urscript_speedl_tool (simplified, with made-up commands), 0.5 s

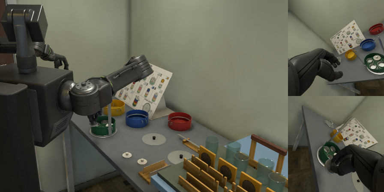R -240 701 1375, 4 99 10, 27 -11 96, 8, tips 12 29 104, 20 49 106, 5 50 106, -8 35 51, -18 33 46. L -392 480 1466, 11 98 17, -52 20 -83, 19, tips 13 -23 104, 20 -55 106, 6 -55 105, -8 -34 55, -18 -33 50. Base. Camera 820, 1 38 93, 100 -2 0

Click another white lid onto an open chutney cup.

right: speedl(in_tool([0.098, 0.128, 0.062, -0.01, 0.02, -0.21]), a=5)
right: rq_move(255)
right: set_thumb([0.000, 0.000, 0.000])
right: set_index([0.000, 0.000, 0.000])
right: set_middle([0.000, 0.000, 0.000])
right: set_ring([0.000, 0.000, 0.000])
right: set_little([0.000, 0.000, 0.000])
left: speedl(in_tool([-0.001, 0.001, 0.000, 0.01, -0.01, 0.00]), a=5)
left: rq_move(195)
left: set_thumb([0.000, 0.000, 0.000])
left: set_index([0.000, 0.000, 0.000])
left: set_middle([0.000, 0.000, 0.000])
left: set_ring([0.000, 0.000, 0.000])
left: set_little([0.000, 0.000, 0.000])
set_base([0.000, 0.000, 0.000])
